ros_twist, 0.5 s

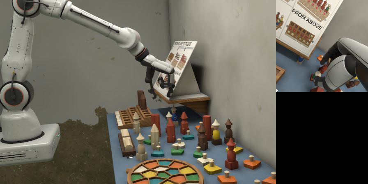R 658 74 177, 0 12 -99, 100 3 1, 26, tips 21 34 176, 21 100 178, 9 61 105, -14 57 93, -30 56 85. Base. Camera 398 -1310 433, 11 98 -17, 99 -12 -8

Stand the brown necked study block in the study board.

twist: {linear: {x: 0.078, y: -0.221, z: -0.001}, angular: {x: 0.05, y: 0.01, z: 0.03}}
gripper: {position: 0.025}
thumb: {thumb_x: 0.000, thumb_y: 0.000, thumb_z: 0.000}
index: {index_x: 0.000, index_y: 0.000, index_z: 0.000}
middle: {middle_x: 0.000, middle_y: 0.000, middle_z: 0.000}
ring: {ring_x: 0.000, ring_y: 0.000, ring_z: 0.000}
little: {little_x: 0.000, little_y: 0.000, little_z: 0.000}
cmd_vel: {linear: {x: 0.000, y: 0.000}, angular: {z: 0.000}}
